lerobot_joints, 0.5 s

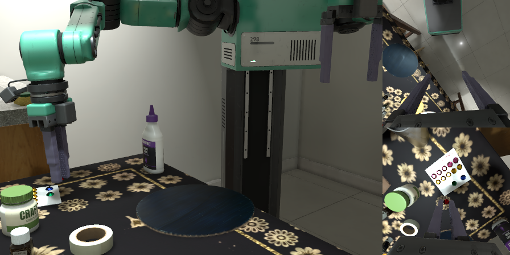R joints 24 95 -40 91 97 -72 -65, 366 -533 720, 3 5 -100, -89 46 0, 15. L joints 105 17 -87 94 105 -97 78, 450 -14 899, 0 0 -100, 0 100 0, 80. Torso joints 598. Camera 1102 -412 980, -96 17 -24, 17 98 -1
{"right_j1.pos": 23.9, "right_j2.pos": 95.1, "right_j3.pos": -40.5, "right_j4.pos": 91.5, "right_j5.pos": 97.5, "right_j6.pos": -71.8, "right_j7.pos": -65.1, "right_grip.pos": 18, "left_j1.pos": 105.5, "left_j2.pos": 17.4, "left_j3.pos": -86.6, "left_j4.pos": 94.0, "left_j5.pos": 105.4, "left_j6.pos": -96.8, "left_j7.pos": 78.0, "left_grip.pos": 100, "t1.pos": 597.9}

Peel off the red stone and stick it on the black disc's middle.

{"right_j1.pos": 25.5, "right_j2.pos": 88.4, "right_j3.pos": -36.2, "right_j4.pos": 108.8, "right_j5.pos": 86.3, "right_j6.pos": -78.5, "right_j7.pos": -42.5, "right_grip.pos": 12, "left_j1.pos": 105.5, "left_j2.pos": 17.3, "left_j3.pos": -86.6, "left_j4.pos": 94.0, "left_j5.pos": 105.4, "left_j6.pos": -96.8, "left_j7.pos": 78.0, "left_grip.pos": 100, "t1.pos": 597.9}
